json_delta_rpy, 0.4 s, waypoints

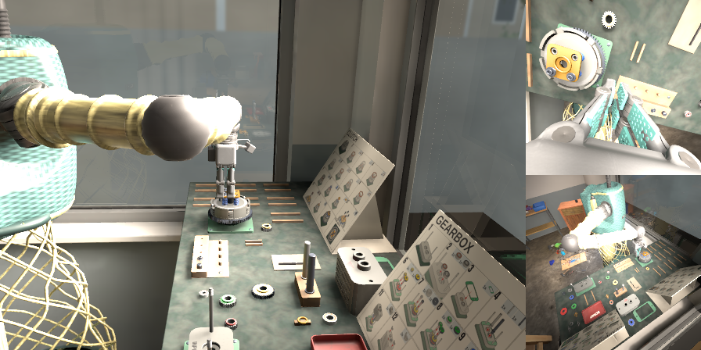R 527 -345 149, -1 0 -100, -46 -89 1, 8. Base. Camera -69 -1436 640, 52 79 -33, 84 -54 3

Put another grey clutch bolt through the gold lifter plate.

{"arm": {"position": {"x": 74.1, "y": 58.8, "z": 7.9}, "rotation": {"roll": 0.2, "pitch": -0.2, "yaw": 0.0}, "grip": 0.00}, "base": {"forward": 0.1, "left": 0.0, "turn_left": 0.0}}
